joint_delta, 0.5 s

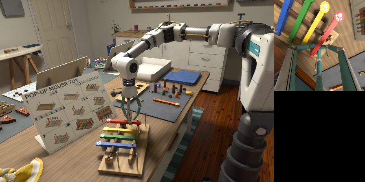R joints 96 28 -109 87 -86 70 -41, 544 -42 72, 1 4 -100, 15 -99 -4, 10, tips 0 -19 199, 3 5 198, -8 4 198. Torso joints 336. Base. Camera 313 690 612, 23 -87 -44, -97 -23 -4

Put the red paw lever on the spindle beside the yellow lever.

R487498496494491489498490t500517494i497487496m501492498 B500500500
